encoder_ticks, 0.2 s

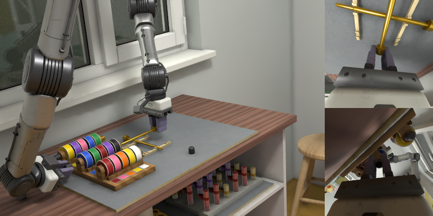R joints -14 17 -124 33 -120 -76 -3, -169 -126 50, 33 90 -29, -74 44 51, 18. L joints -20 37 -62 98 -3 -57 -51, 31 197 56, 0 0 -100, -86 52 0, 18. Torso joints 697. Camera 453 -1286 628, -25 92 -31, 97 23 -10
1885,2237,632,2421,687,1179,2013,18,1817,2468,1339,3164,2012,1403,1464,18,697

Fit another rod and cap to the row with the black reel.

1885,2237,632,2421,687,1179,2013,9,1807,2441,1332,3158,1986,1389,1475,9,697
